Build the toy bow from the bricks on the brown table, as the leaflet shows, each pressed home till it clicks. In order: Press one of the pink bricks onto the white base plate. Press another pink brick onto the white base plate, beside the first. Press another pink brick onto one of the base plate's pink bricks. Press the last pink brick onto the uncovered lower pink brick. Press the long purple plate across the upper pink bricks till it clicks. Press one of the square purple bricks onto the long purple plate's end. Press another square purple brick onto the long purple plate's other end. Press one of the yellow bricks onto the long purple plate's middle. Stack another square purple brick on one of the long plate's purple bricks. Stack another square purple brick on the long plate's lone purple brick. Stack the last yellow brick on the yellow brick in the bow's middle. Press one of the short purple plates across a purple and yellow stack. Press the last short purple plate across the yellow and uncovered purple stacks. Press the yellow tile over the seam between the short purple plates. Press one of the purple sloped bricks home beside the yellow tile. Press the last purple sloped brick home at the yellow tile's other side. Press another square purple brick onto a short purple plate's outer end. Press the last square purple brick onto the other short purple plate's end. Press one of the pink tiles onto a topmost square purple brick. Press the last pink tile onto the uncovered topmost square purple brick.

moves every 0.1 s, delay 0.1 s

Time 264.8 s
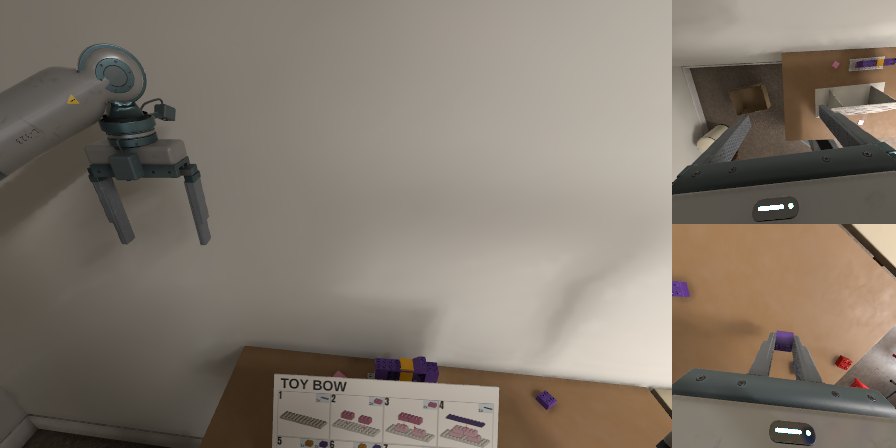C531 R641681301499600499530499405031e666566232 L425579364500600500600500498128e369548311

R426476565500507501500
R423476567501507500500
R421478567501508500500
R420480565501508500500
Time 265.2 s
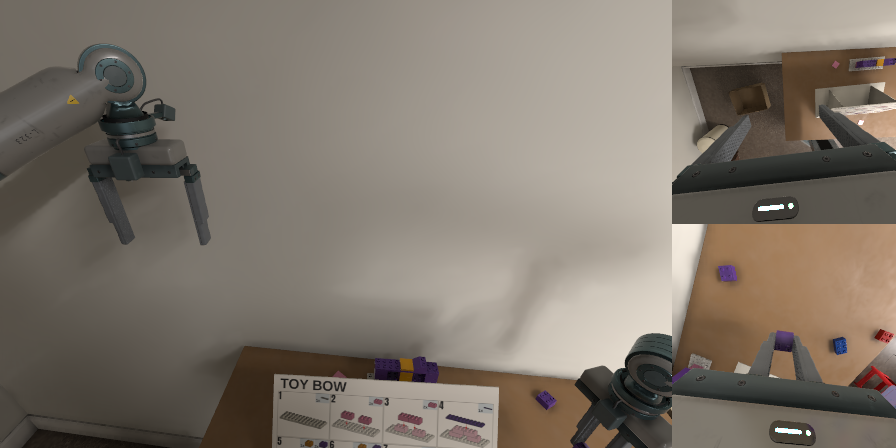C531 R617673323498600499522500402031e663580251 L425579364500600500600500498128e369548311

R419483563500508500500
R418484561500508500500
R418487558500508500500
R418490554501509499500e439521575
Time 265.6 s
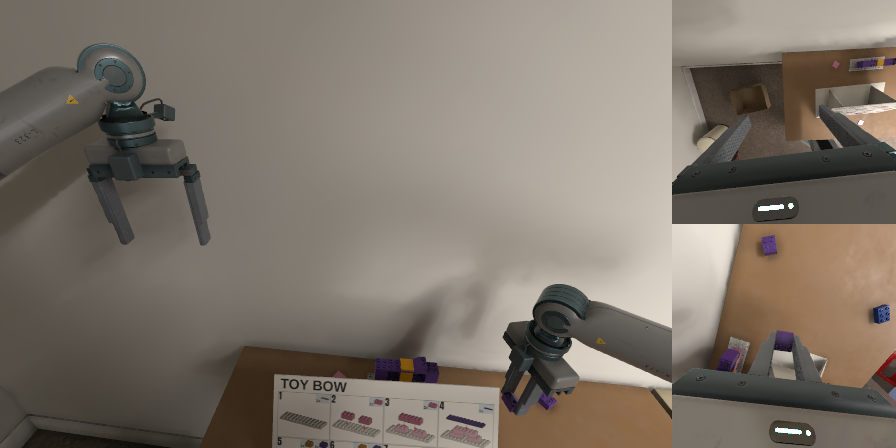C531 R591668344498600499513499401031e650593277 L425579364500600500600500498128e369548311

R418494549501509499500e436516569
R420498544501509499500
R423503539501508499500
R428508535501508499500
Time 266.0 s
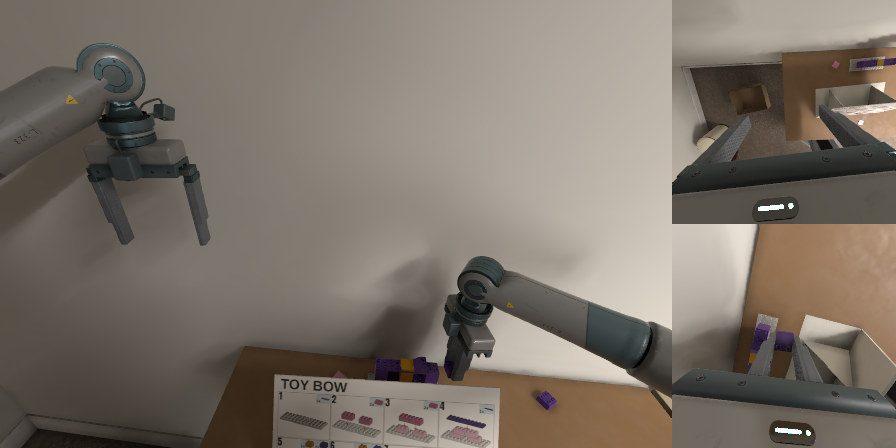C531 R565666360499600499502499400031e630600300 L425579363500600500600500498128e369548310

R435514529501507500500
R444518525502507500500
R455521519502505500500
R468521513501504500500
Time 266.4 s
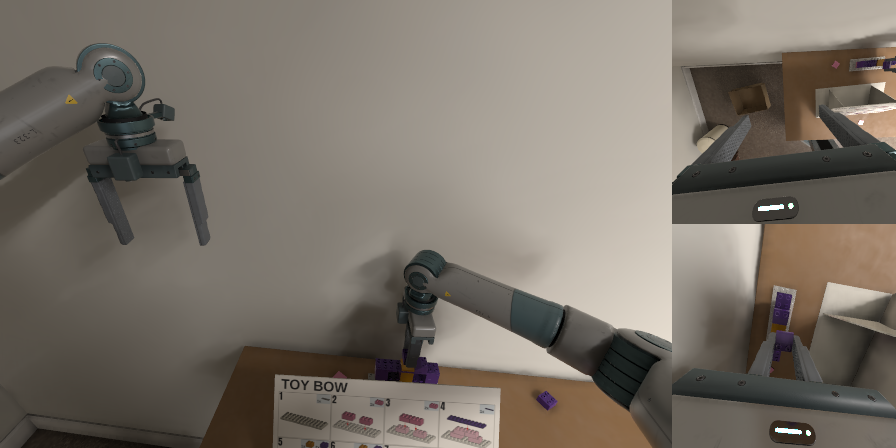C531 R544671371500600499494499400031e610604314 L425580363500600500600500498128e369548310

R480519507
R490516503
R497511501
hold
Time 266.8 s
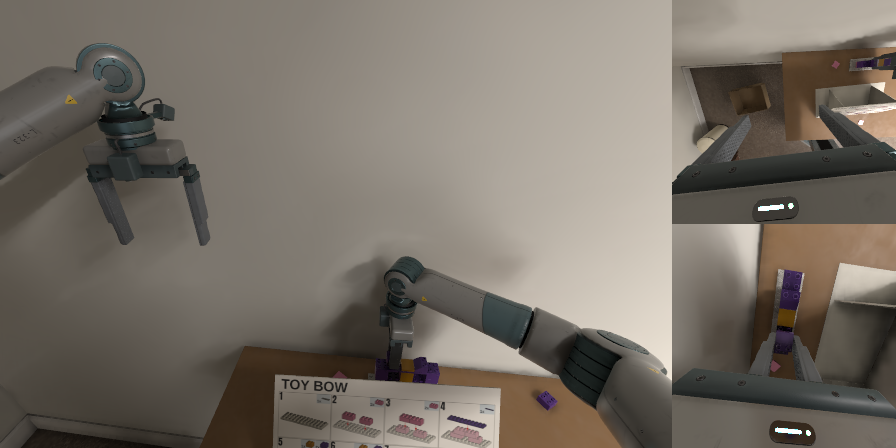C531 R537678374500600499491499400031e601607317 L425580363500600500600500498128e369548310

hold
hold
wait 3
R502500498
hold
